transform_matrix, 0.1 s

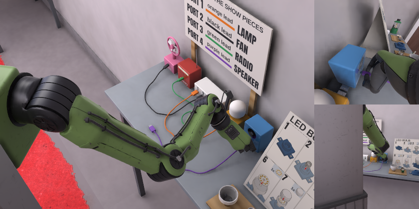R 392 -604 27, 32 -27 -91, -68 -73 -3, 2, tips 16 35 106, 18 58 109, 6 45 63, -10 43 56. Base. Camera -427 -587 1127, 64 22 -74, 24 -97 -8
matrix: 0.656 -0.684 0.319 0.392 -0.631 -0.729 -0.265 -0.604 0.414 -0.027 -0.910 0.027; gripper: 0.002; thumb: 0.016 0.035 0.106; index: 0.018 0.058 0.109; middle: 0.006 0.045 0.063; ring: -0.010 0.043 0.056
base: 0.000 0.000 0.000

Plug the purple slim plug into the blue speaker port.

matrix: 0.655 -0.682 0.324 0.395 -0.630 -0.730 -0.263 -0.605 0.417 -0.032 -0.909 0.029; gripper: 0.000; thumb: 0.020 0.056 0.092; index: 0.023 0.037 0.094
